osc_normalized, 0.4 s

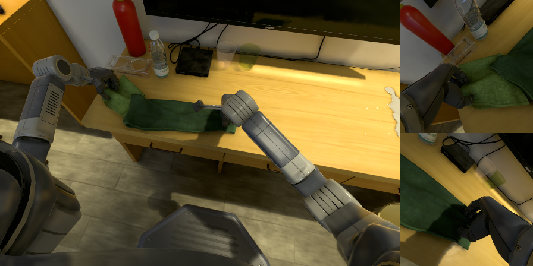R 510 6 517, 1 0 -100, 99 11 1, 32, tips 17 22 124, 22 69 125, 4 69 125, -13 65 122, -28 67 109. L 539 447 518, 1 0 -100, -99 15 -1, 36, tips 14 -23 124, 20 -71 124, 3 -76 125, -13 -71 122, -28 -73 109. Camera 97 15 1104, 49 10 -86, 20 -98 0

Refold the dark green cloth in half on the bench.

[-0.002, -0.093, 0.000, 0.000, 0.000, 0.000, 0.31, 0.000, 0.000, 0.000, 0.000, 0.000, 0.000, 0.000, 0.000, 0.000, 0.000, 0.000, 0.000, 0.000, 0.000, 0.000, -0.183, -0.103, -0.001, 0.002, 0.010, 0.368, 0.20, 0.000, 0.000, 0.000, 0.000, 0.000, 0.000, 0.000, 0.000, 0.000, 0.000, 0.000, 0.000, 0.000, 0.000, 0.000]
